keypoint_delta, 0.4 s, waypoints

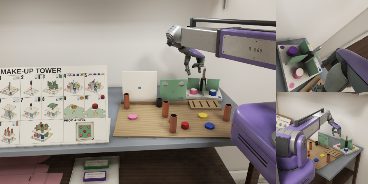R 284 383 1154, 9 99 -8, 92 -5 39, 27, tips 15 16 122, 15 79 123, 6 36 87, -9 31 78, -18 32 70. Base. Camera 538, 0 39 92, 100 1 0

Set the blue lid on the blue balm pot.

R511501339481502532497502486t500499500i500501500m500500500r500500499l501500501 B500500500
